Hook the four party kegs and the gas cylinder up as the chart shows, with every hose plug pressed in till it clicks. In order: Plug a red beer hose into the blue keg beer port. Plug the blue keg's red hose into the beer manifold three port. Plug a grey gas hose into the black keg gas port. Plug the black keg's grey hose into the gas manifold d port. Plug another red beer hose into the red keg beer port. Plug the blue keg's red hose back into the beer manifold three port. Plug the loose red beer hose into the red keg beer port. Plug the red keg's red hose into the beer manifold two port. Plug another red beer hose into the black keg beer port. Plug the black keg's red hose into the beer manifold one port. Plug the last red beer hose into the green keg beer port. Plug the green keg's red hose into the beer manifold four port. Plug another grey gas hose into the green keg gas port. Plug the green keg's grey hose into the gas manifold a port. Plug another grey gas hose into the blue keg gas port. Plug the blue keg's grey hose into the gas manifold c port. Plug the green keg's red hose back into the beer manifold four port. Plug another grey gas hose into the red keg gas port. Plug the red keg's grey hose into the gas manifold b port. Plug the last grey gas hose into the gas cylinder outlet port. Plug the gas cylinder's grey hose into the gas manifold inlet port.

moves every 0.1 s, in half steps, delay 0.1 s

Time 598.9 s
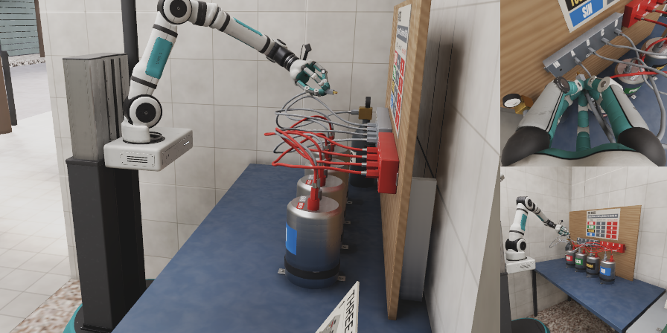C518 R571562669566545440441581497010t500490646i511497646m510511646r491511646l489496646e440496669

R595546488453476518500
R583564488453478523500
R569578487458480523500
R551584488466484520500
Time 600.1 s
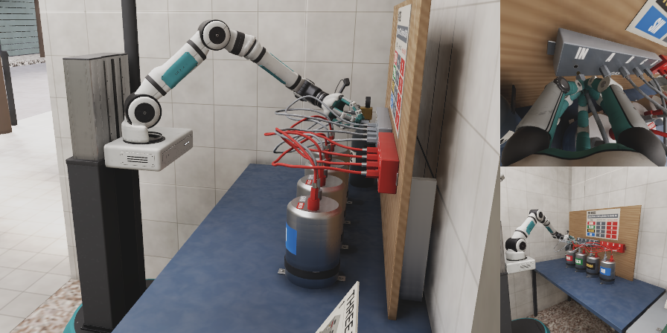C518 R599588665570532437430547446010t500490646i511497646m509511646r491511646l489496646e471517677

R497496499
hold
hold
hold
hold
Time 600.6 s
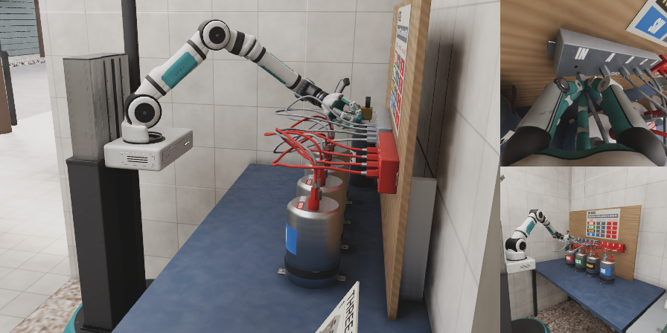C518 R599588665570532437430547446010t500490646i511497646m509511646r491511646l489496646e471517677

R496498498497494490500
R496498498497490483500
R498500497497490483500
R501500497496492486500
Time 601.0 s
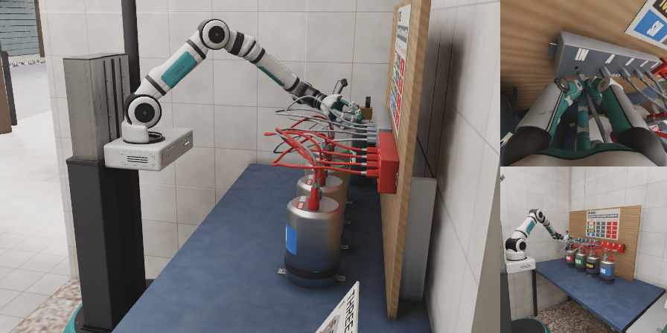C518 R599588665575527439435550443010t500490646i511497646m509511646r491511646l489496646e470516676

R503500498498496492500
R507498496
R510496494499500498500
R513496495
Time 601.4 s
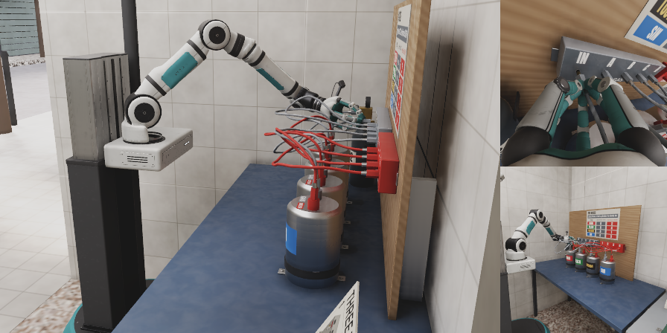C518 R601588665578521442441553440010t500490646i511497646m509511646r491511646l489496646e471517676

R516498495
R521498492
R526498489
R529496490
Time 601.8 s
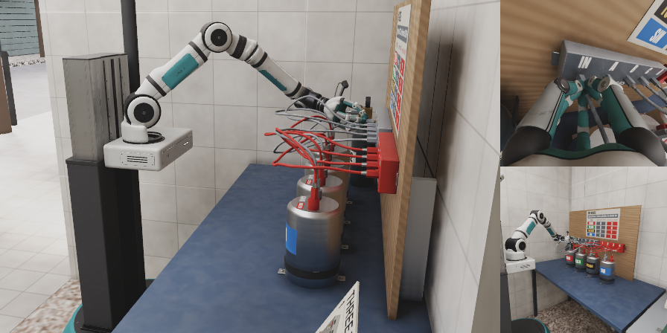C518 R604588665578520441441553439010t500491646i510498646m509512646r490511646l489497646e473519676

R524500490
hold
R512500493
R506500494
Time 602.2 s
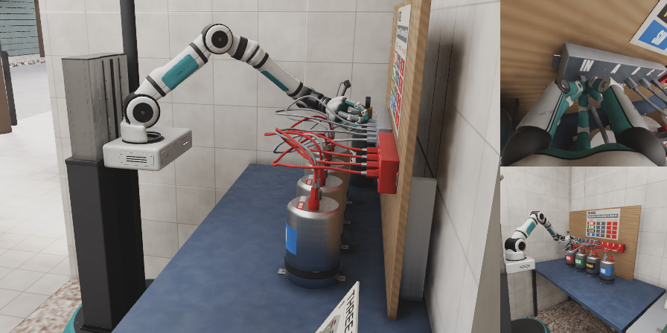C518 R605588665578520441441553440010t500492645i511499646m510512646r491512646l489498645e474520676

R501500495
R497500495
hold
hold
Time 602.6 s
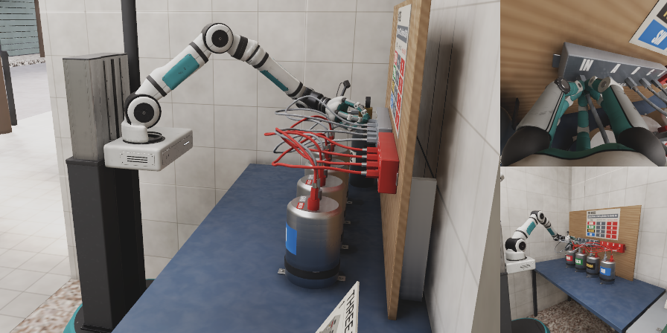C518 R605588664579520441441553439010t500492645i510498646m510512646r490511646l489498645e474519676

Ri484504489r511487490l516504490
Rt500502497i492501494m493492493r506493494l507501494
Rt500486500i509495499m503506498r497507498l491496499
Rt500475502i521492501m510515500r490516501l480493501
Rt500477502i523492502m511517502r489518502l478493502
Rt500485501i517494502m509514502
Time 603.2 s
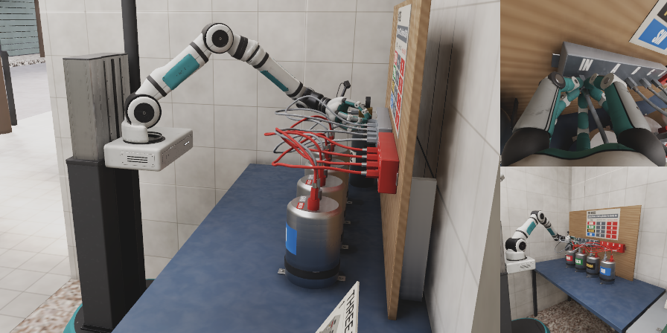C518 R605588664579520442441553439024t500480646i517495645m512516645r488516644l482494644e474519676

Rm504506501r496506501l493497501
Ri502499500r499501500l498499500
hold
hold
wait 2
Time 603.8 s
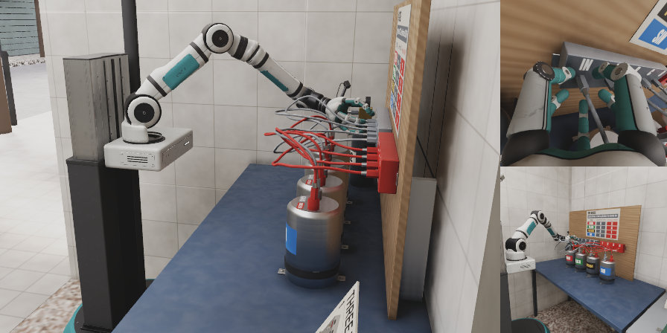C518 R605588664579520442441553439054t500465647i533489647m520528647r479528647l467489646e474519676

R496496500
R491490512
R486480527
R476462542
R466446548
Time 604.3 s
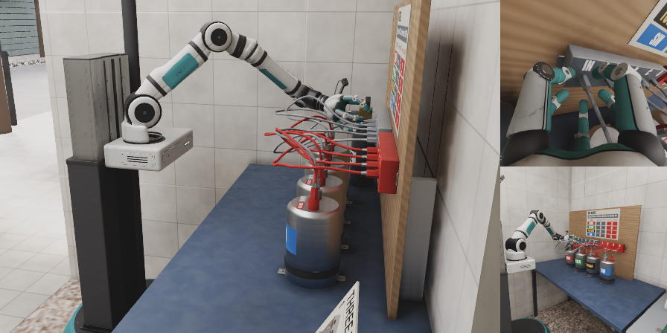C518 R603585668579520442441553439054t500465647i533489647m520528647r479528647l467489646e472518677

R458436543
R454432536502500499500
R444418526502496496500
R430410518503494494500
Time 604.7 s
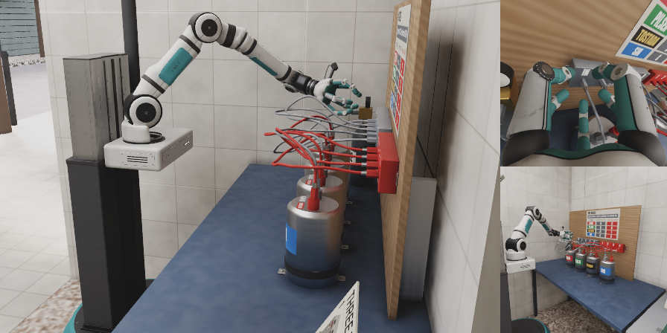C518 R594572678579520442442554439054t500465647i533489647m520528647r479528647l467489646e463511679

R408420517502492496500
R392442522500488500500
R381462526498486504500
R376474526499484505500
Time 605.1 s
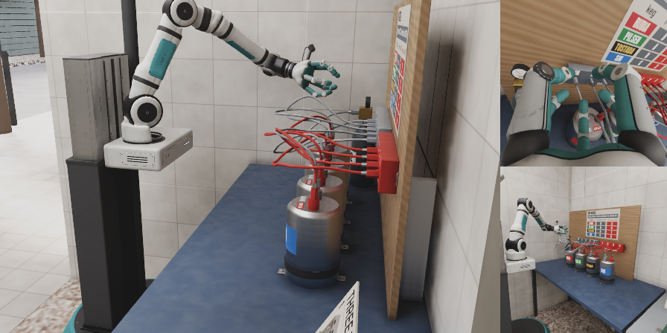C518 R573556683584519449449556435054t500465647i533489647m520528647r479528647l467489646e443498674

R375482525498484504500
R377488524499482503500
R389490524501482502500
R403490520500484500500
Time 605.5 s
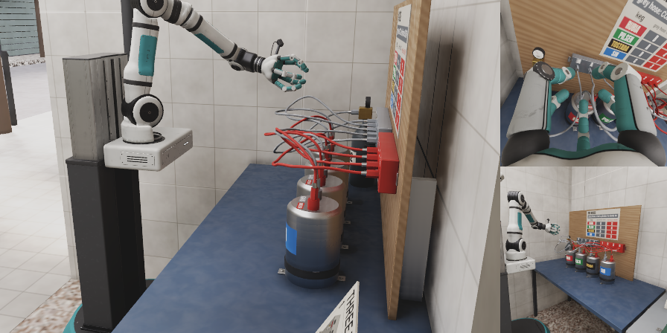C518 R546553689590520461457554428054t500465647i533489647m520528647r479528647l467489646e420491663

R426494513500488500500
R450496509500490500500
R475498505
R493500500
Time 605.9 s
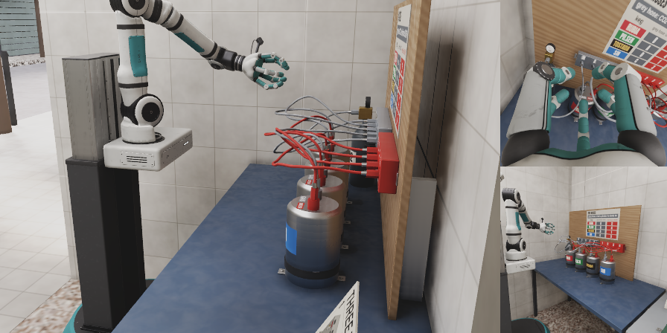C518 R532551693593520470464554424054t500465647i533489647m520528647r479528647l467489646e407490653

hold
hold
R499498498
hold
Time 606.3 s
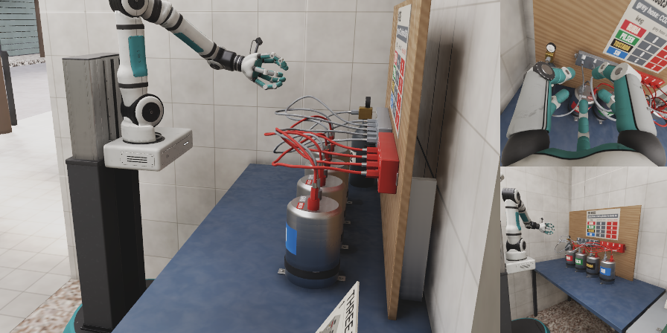C518 R532552693593520469464554424054t500465647i533489647m520528647r479528647l467489646e406490653

hold
hold
hold
hold
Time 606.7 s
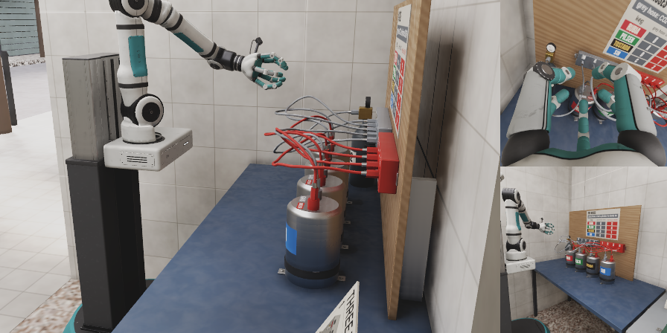C518 R532552693593520469464554424054t500465647i533489647m520528647r479528647l467489646e406490653

hold
hold
hold
hold
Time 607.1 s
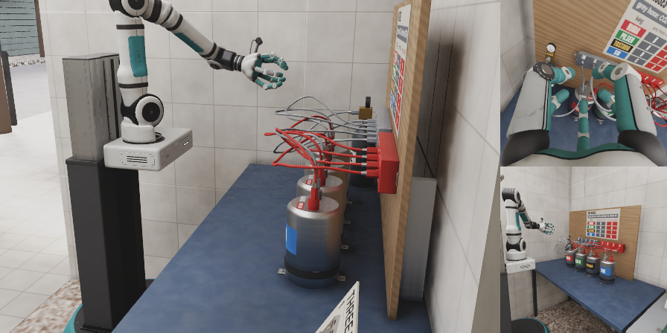C518 R532552693593520469464554424054t500465647i533489647m520528647r479528647l467489646e406490653

done
